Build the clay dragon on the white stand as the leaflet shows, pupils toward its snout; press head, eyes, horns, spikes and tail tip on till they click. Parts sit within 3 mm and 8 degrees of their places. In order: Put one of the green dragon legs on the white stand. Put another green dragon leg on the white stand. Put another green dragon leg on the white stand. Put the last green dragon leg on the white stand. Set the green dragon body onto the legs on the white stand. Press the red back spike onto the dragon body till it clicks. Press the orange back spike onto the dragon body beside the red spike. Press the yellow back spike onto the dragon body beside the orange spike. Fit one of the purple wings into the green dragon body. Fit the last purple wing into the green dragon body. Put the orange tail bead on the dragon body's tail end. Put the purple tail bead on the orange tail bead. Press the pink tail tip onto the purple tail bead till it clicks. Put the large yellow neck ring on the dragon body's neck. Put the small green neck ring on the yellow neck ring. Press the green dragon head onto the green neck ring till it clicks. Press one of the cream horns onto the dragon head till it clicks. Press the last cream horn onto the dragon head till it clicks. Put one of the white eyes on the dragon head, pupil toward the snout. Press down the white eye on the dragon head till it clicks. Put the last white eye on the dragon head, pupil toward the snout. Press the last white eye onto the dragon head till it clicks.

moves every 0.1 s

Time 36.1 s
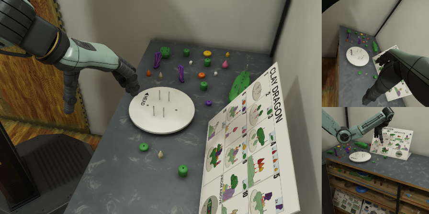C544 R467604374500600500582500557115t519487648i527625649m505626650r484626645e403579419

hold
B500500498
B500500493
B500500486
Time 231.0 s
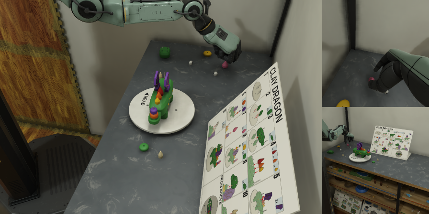C544 R567663494517594529586501449020t520529649i520583650m508552589r487549580e444599479

R499516501
R500515501500500499500
R500513500
R500510500
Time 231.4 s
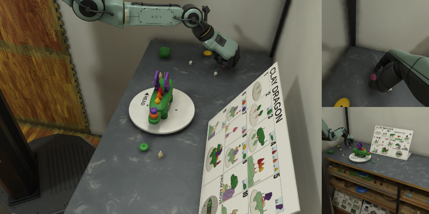C544 R567669494518594529586500449020t520529649i520583650m508552589r487549580e445598479

R499507500
R499505500
hold
hold
hold
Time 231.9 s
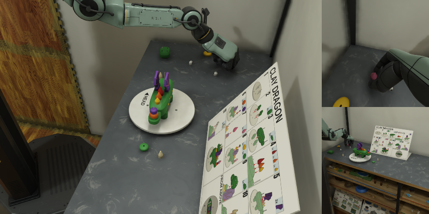C544 R567671494518594529586500449020t520529649i520583650m508552589r487549580e446598479

hold
Rt500504500i500496500
R500500499t500506500i500494500
Ri501494500
Rt500505500i501494500
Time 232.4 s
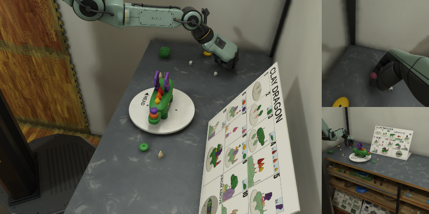C544 R567671494518594529586500449011t520534649i521577650m508553589r487549580e446598479

Rt500505500i501494500
Rt500505500i501494500
Rt500503499i500496499
Rt501508497i501492497m500500497r500500497
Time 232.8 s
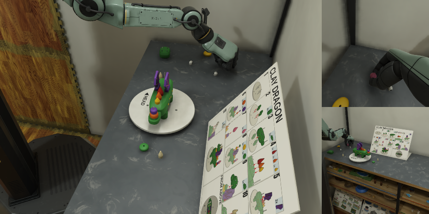C544 R567671494518594529586500449009t520536649i521575651m508553589r487549579e446598479

Rt501513496i502487496m500500496r500500496
Ri502488496m500500496
Rt501513496i502487496m500500496r500500497
R500500500m500500496r500500497
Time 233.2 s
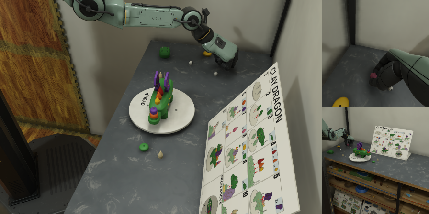C544 R567671494518594529586500449007t520537648i522574650m508553584r487549575e446598479

Rm500500496r500500497
Rm500500496r500501497
hold
Rm500500497r500501497
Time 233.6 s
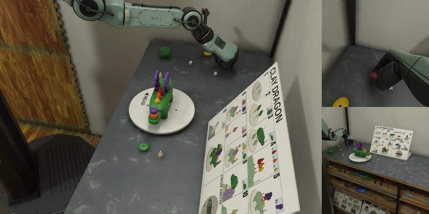C544 R567671494518594529586500449008t520537648i522574650m508553579r487550571e446598479

R500498500t501513497m500500497r500501497
R500495500
R500486500m500501498r500501498
R500474500
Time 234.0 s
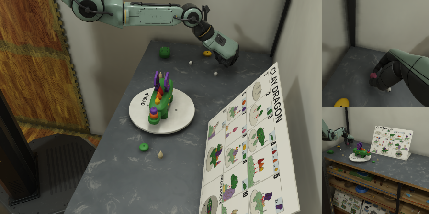C544 R567666494518594529586500449008t520537649i522574650m508554576r487551568e445599479

R499462499
R497453497
R493450491
R489451484
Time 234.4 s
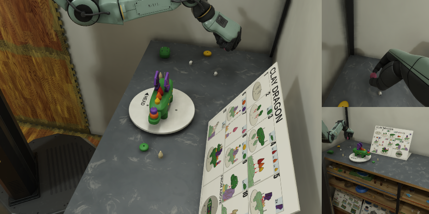C544 R564646491518594529586499449008t520537649i522574650m508554576r487551567e441602478

R483457477
R477465470
R473473464500499501500
R470482460
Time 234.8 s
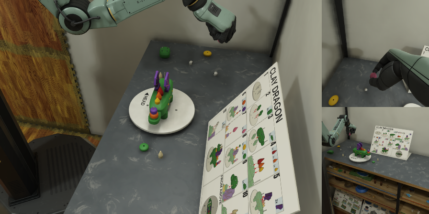C544 R553631478518594529586499449008t520537649i522574650m508554576r487551567e435607473

R468489458
R467495457500499501500
R467497456
R467498456
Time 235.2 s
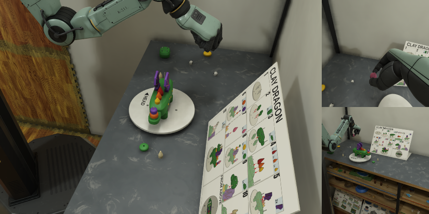C544 R539629459518594529587499450008t520537649i522574650m508554576r487551567e424612466

R467498456
R467499456
R467499457500499501500
R466498457
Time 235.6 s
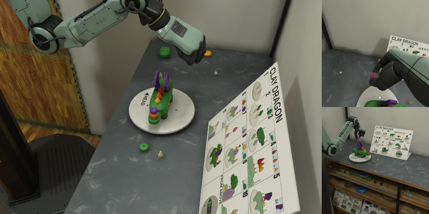C544 R523628441517594530587499451008t520537649i522574650m508554576r487551567e415616460

R467498456
R467499456
R467501457500499501500
R467503457
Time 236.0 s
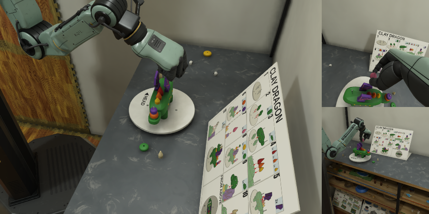C544 R508628422517594530587500452008t520537649i522574650m508554576r487551567e407618455

R468508458
R470515461
R477521470
R487524483
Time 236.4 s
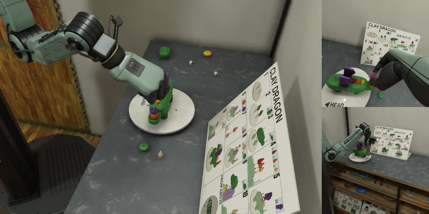C544 R497635407517594530587500452008t520537649i522574650m508554576r487551567e401619452

R494519493
hold
R500502500500500500500
R500500500
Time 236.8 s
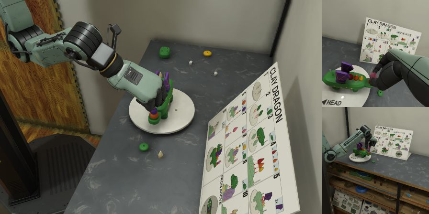C544 R496639406517594530588500452008t520537649i522574650m508554576r487551567e399620453

hold
hold
R501500499
R501501498499499500500
hold
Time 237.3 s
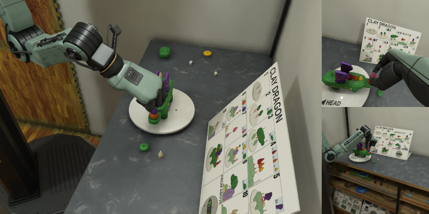C544 R496639405516594530588500452008t520537649i522574650m508554576r487551567e399619452

R500502500500500500500
R500504500
R500505500
R499505500
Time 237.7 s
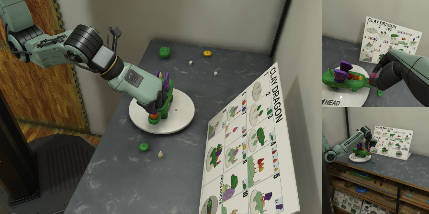C544 R496640405516594530588500452008t520537649i522573650m508554576r487551567e399620452

R499504500
hold
hold
R500503501t502516495i502485495
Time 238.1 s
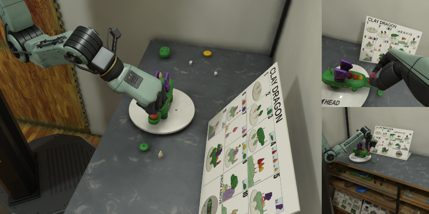C544 R496641405517594530588500452008t520537649i522574650m508554576r487551567e399620453

R500504500t502522493i503479492
R500505498503500500500t502523493i503478492
R499506496506500499500
R498507495507500498500r500501500
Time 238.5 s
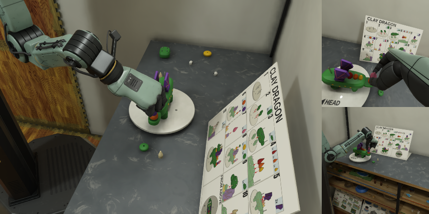C544 R496642404517593534588501452007t520537648i521573650m508554576r487551567e399619452

R499508495506500499500
R499507497504500500500
R500507500
R500508501500500500500
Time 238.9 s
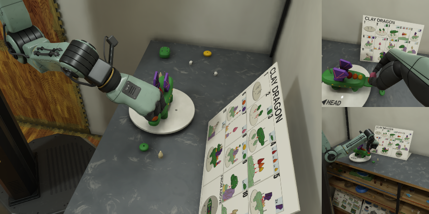C544 R495643403519590539588502452007t522537649i521573650m508554576r486552567e399619450

R500509501
hold
hold
R500502500t499523492
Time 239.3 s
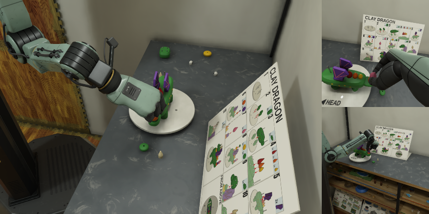C544 R495644403519590539588502452007t522537649i521573650m508554576r486552567e399619450

R500500500
R501499502497500501500
R501497504494500502500
R501495506493500502500
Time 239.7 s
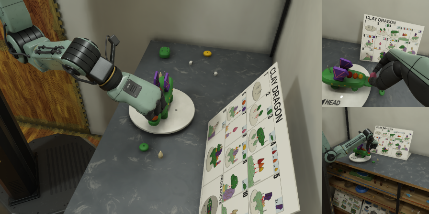C544 R495644404518592535588502452007t521537649i521573650m508554576r486552567e399619452

R501495506494500501500
hold
R500499500499500500500
hold
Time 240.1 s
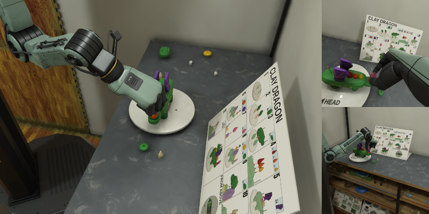C544 R496642405517594530588500452007t521537648i521573650m508554576r486552567e398620453

hold
Rt499517495i503483494
Rt500506499i501494499
Rt500499500i500501500
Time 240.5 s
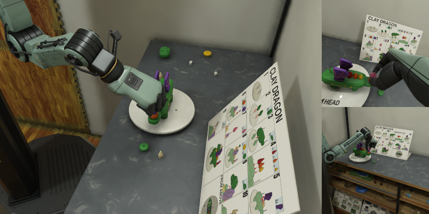C544 R496642405517594530588500452009t521536649i521575650m508554576r486552567e398620453

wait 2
Rt500500499i500501500
Rt500498500i499503500
Rt500493500i499507500m500499503r500498503
Rt499493500m500499505r500497507
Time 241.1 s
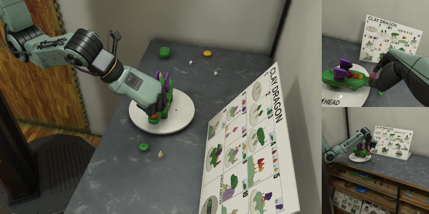C544 R496642405517594530588500452017t521531649i520580650m508553577r487551569e398620453

Rt499496500m500499509r500497508
Rt499500500m500499507r500499507
Rm500501505r500500505
Rm500500503
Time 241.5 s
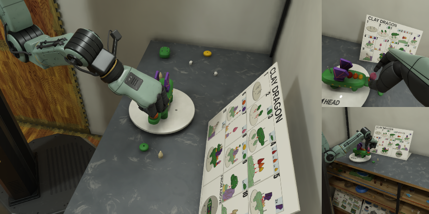C544 R496642405517594530588500452020t520529649i520583650m508553586r487549578e398620453

Rm499500503r500500502
Rm499500503
hold
hold
Rm500500501
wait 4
R501487500499498501500t500497500i499503500
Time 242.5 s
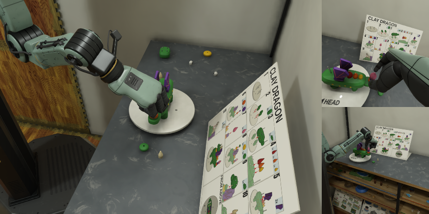C544 R496642405517594530588500452019t519529649i520583650m508552589r487549580e398620453

R502473502497496502500t500494500i499505500
R506463511496493502500t500495500
R510461522496491502500
R516471533493488503500
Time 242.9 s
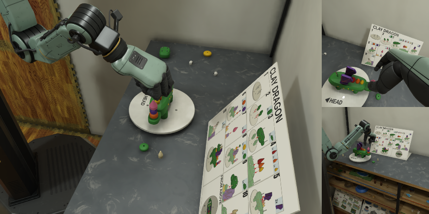C544 R498628410512596526592500461027t519524649i519588650m508552589r487549580e404618450

R520485540490483504500
R521496544485476503500
R521503545482472502500
R520508547483473501500
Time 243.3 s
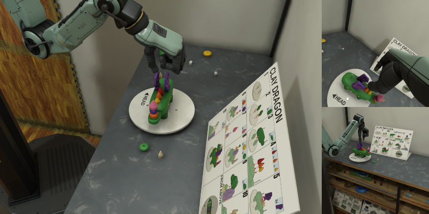C544 R507625428501600505600500494027t519524649i519588650m508552589r487549580e412616454

R521511549485475499500
R521512550486477498500
R521513550487479497500
R521514550488479495500
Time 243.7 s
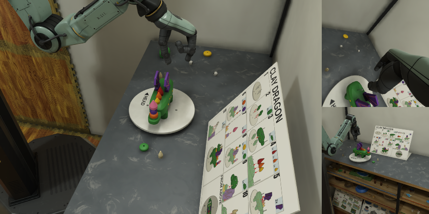C544 R517630448504598483596501529027t519524649i519588650m508552589r487549580e415616462

R520514549488479494500
R519514548489479492500
R519514548490478491500
R519514548490478491500
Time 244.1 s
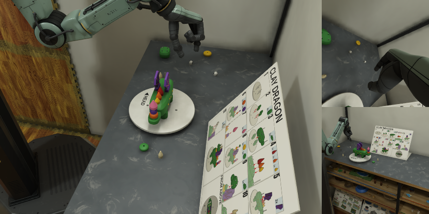C544 R527636470522593469581501559027t519524649i519588650m508552589r487549580e415617469

R520514547490479490500
R520514547492479489500
R518514546493478488500
R516514540493477486500
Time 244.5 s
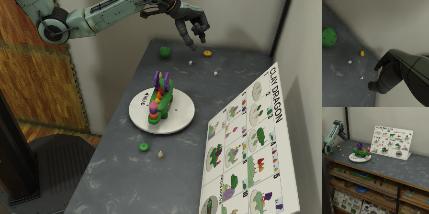C544 R537642490546582467557501582027t519524649i519588650m508552589r487549580e415617475

R514515534494475485500
R512515530495476485500
R511514526497478486500
R511516525499480487500
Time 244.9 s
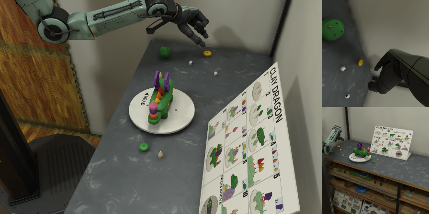C544 R544648505571567481525501597027t519524649i519588650m508552589r487549580e414617476

R514524527500484490500
R514531528500488492500
R510530519500490493500
R505524508501492495500
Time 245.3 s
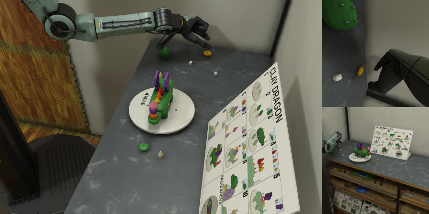C544 R550659517582557495505501600027t519524649i519588650m508552589r487549580e420614477

R501513501501496497500
hold
hold
hold
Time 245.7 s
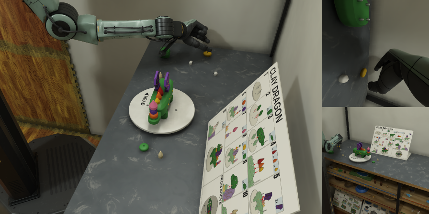C544 R550663518584554499501501600027t519524649i519588650m508552589r487549580e421614477

R501506499
R501512499501500500500
R500515499
R500515500
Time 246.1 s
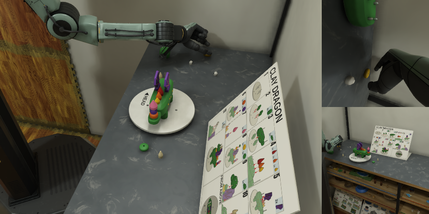C544 R551667518584554499501500600027t519524649i519588650m508552589r487549580e422614477

R500513500
R500510500
R500507500
R500504500
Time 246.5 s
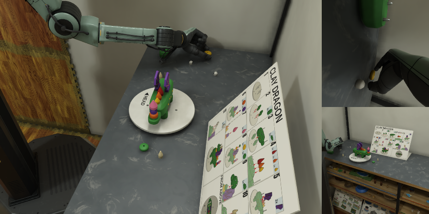C544 R551672518584554499501500600027t519524649i519588650m508552589r487549580e423613477

R500502500
hold
R500501500
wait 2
R499500500t500503500i500496500
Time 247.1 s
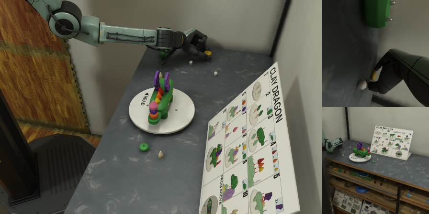C544 R551672518584554499501500600027t519524649i519588650m508552589r487549580e424613477

R498500501t500506500i501493500
Ri501493500
Rt501505500i501493500
Rt500504500i501493499
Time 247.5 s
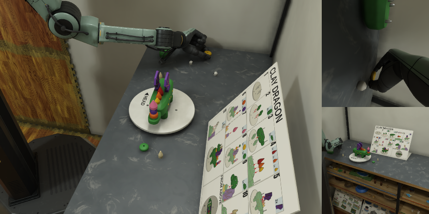C544 R550672518584554499501500600018t519530649i520582651m508552589r487549580e423613477

Rt500499500i500497499
Rt501504499i501493498m500500499r500500499
Rt501509498i501490498m500500496r500500496
R500497500t501506499i501494499
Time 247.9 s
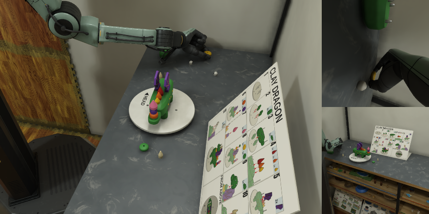C544 R550672518584554499501500600017t519530649i520579650m508552588r487549578e423613477

R500492499500501500500m500500496r500500496
R499482497500503500500m500500496r500500497
R495475492500506500500t500506499m500500496r500500497
R488471481500507500500m500500496r500501497
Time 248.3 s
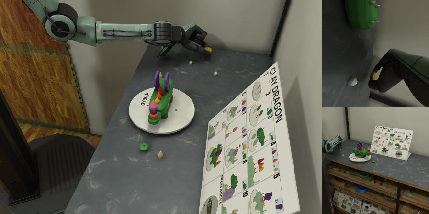C544 R549665516584555495506500600017t520530649i521579650m508553582r487549573e419615477

R482472472500508500500t500507498i500493498m500500496r500501497
R485481475500512500500t501509498i501492498r500501497
R490489483500515500500t500510498i501491498m500501497r500501497
R492492487499516500500t501511498i502490498
